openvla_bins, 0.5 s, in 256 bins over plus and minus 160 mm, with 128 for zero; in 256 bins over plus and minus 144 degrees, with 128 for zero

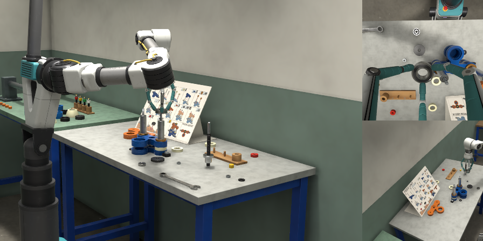R -83 -49 2291, 0 98 20, -11 -20 97, 45, tips 0 -29 199, 25 15 199, -25 15 199. Base. Camera 644, 1 -98 -21

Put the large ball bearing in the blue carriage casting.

79 162 187 128 128 128 45 128 128 128 128 128 128 128 128 128 128 128 128
